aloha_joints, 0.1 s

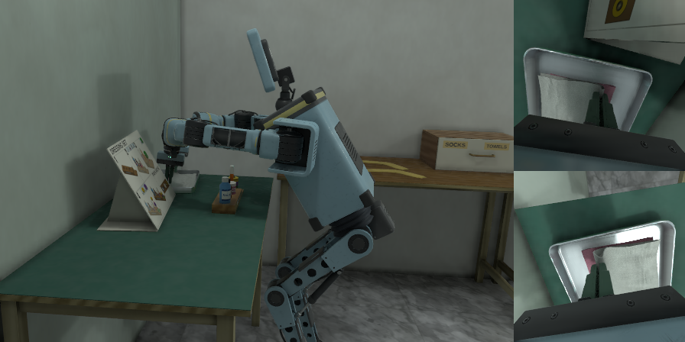R joints 123 22 -94 57 90 -80 -72, 692 -196 824, 11 3 -99, -95 -29 -12, 2. L joints 127 1 -102 58 94 -80 -17, 630 2 822, 10 4 -99, 95 28 11, 3. Torso joints 317. Base. Camera -193 1795 1316, 23 -95 -22, -97 -24 3
[2.218, 0.019, -1.786, 1.008, 1.640, -1.402, -0.302, 0.03, 2.147, 0.388, -1.643, 0.991, 1.566, -1.402, -1.262, 0.02, 0.317, 0.000, 0.000, 0.000]

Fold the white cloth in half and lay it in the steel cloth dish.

[2.206, 0.010, -1.797, 0.969, 1.618, -1.380, -0.325, 0.05, 2.146, 0.356, -1.671, 0.932, 1.578, -1.354, -1.287, 0.05, 0.315, 0.000, 0.000, 0.000]
